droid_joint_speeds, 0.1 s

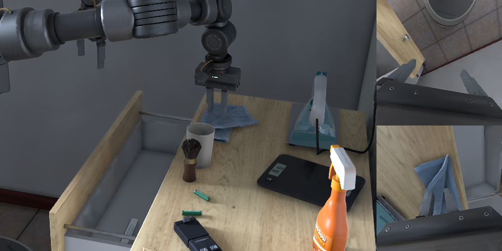R joints 114 49 -123 80 -73 17 87, 582 -466 905, 9 4 -100, -55 84 -2, 25. L joints 123 -5 -121 103 -50 25 -162, 457 -9 917, 0 0 -100, 0 100 0, 110. Torso joints 642. Camera -421 -1598 1632, 56 69 -46, 80 -60 5

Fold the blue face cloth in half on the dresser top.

[-0.24, -0.33, 0.09, -0.87, 0.14, 0.13, 0.20, 0.77, -0.01, -0.01, 0.00, -0.02, 0.00, 0.01, -0.01, 0.00, 0.000]
